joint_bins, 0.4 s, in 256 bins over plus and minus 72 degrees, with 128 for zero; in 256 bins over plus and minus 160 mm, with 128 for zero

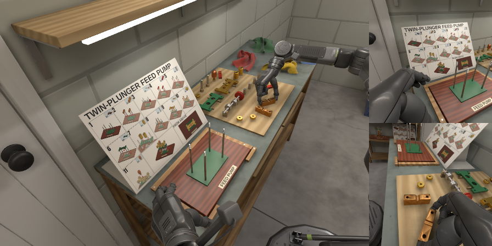R joints 139 105 -129 90 123 -81 -42, 329 -489 31, -25 35 -90, 83 56 0, 43, tips 15 8 125, 15 88 126, 6 43 72, -10 40 63, -21 39 57. L joints 81 60 -65 105 104 -46 21, 519 137 152, -13 -60 -79, -89 43 -18, 96, tips 15 12 123, 21 -106 124, 4 -106 125, -13 -107 122, -28 -104 102. Torso joints 191. Base. Camera 426 362 610, 26 -71 -65, -96 -28 -8

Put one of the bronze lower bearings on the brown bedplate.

128 127 139 131 127 121 137 74 128 129 128 128 127 127 128 128 124 128 128 125 128 128 126 128 128 128 128 128 128 128 255 128 128 128 128 128 128 128 128 128 128 128 128 128 128 128 128 128 128 128
